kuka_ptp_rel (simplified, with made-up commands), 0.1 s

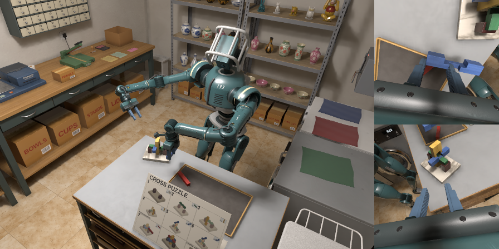R joints 59 46 -47 60 -66 98 -90, 521 -270 187, -15 77 -61, 98 20 0, 34. L joints 84 30 -91 88 -94 85 0, 501 119 142, 0 -1 -100, -85 -53 1, 43. Torso joints 466. Base. Camera 1087 1071 1177, -47 -65 -59, -82 57 3

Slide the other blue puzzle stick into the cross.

L: PTP_REL {A1 0.53, A2 -3.34, A3 0.59, A4 -1.76, A5 0.48, A6 0.90, A7 3.68}
L: GRIP(32.7)
